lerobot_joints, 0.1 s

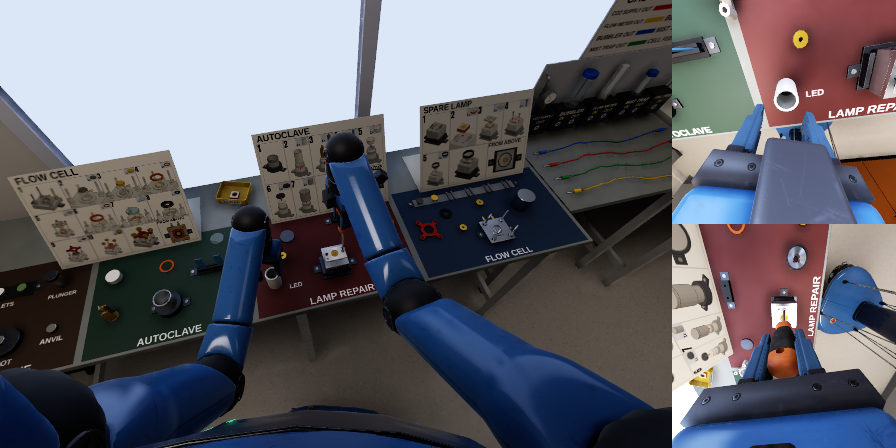R joints -25 36 76 0 -112 -93, 581 14 247, 0 0 -100, -89 -46 0, 32. L joints 0 10 92 0 -102 -2, 496 214 112, 0 1 -100, -4 -100 -1, 56. Torso joints 845. Base. Camera 102 4 910, 57 3 -82, 6 -100 0
{"right_j1.pos": -24.7, "right_j2.pos": 36.0, "right_j3.pos": 75.8, "right_j4.pos": -0.2, "right_j5.pos": -111.9, "right_j6.pos": -92.8, "right_grip.pos": 34, "left_j1.pos": -0.5, "left_j2.pos": 9.7, "left_j3.pos": 92.0, "left_j4.pos": -0.4, "left_j5.pos": -101.6, "left_j6.pos": -2.2, "left_grip.pos": 59, "t1.pos": 845.0, "forward.pos": 0.0, "left.pos": 0.0, "turn_left.pos": 0.0}

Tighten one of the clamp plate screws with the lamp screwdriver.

{"right_j1.pos": -24.6, "right_j2.pos": 35.7, "right_j3.pos": 76.3, "right_j4.pos": 0.2, "right_j5.pos": -112.0, "right_j6.pos": -106.7, "right_grip.pos": 0, "left_j1.pos": -0.5, "left_j2.pos": 9.7, "left_j3.pos": 92.0, "left_j4.pos": -0.4, "left_j5.pos": -101.6, "left_j6.pos": -2.2, "left_grip.pos": 59, "t1.pos": 845.0, "forward.pos": 0.1, "left.pos": -0.1, "turn_left.pos": 0.0}
